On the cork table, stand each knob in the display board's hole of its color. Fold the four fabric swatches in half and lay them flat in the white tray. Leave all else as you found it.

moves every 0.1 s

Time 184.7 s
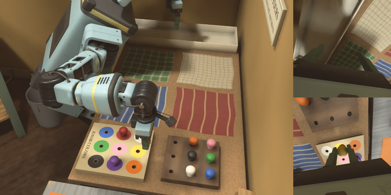C542 R498711419500600500482500402031e427666440 L534696598500600501514501401110e513653670

R477507518
R486512512
R492515507
R497514503
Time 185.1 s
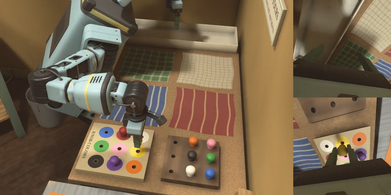C542 R493716424500600500482500402031e419666444 L534696598500600501514501401110e513653670

R499509500
R500504500
hold
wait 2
R500501499
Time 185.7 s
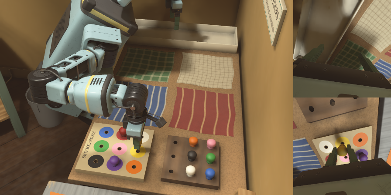C542 R492718424500600500482500402031e418667444 L534696598500600501514501401110e513653670

R500503499
R500506500
R500508500
R500509500
